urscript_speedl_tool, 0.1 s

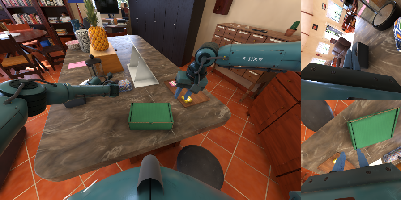R 141 337 386, -17 97 16, -98 -17 0, 35. L -365 386 541, -86 19 48, 27 96 11, 0. Base. Head 0 43. Camera 510, 0 68 73, 100 0 0

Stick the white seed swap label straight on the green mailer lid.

speedl(in_tool([0.000, 0.000, 0.000, 0.00, 0.00, 0.00]), a=5) # right
rq_move(173) # right
speedl(in_tool([-0.003, -0.105, -0.143, 0.00, 0.00, 0.00]), a=5) # left
rq_move(252) # left
set_base([0.000, 0.000, 0.00])
set_head([0.00, 0.00])
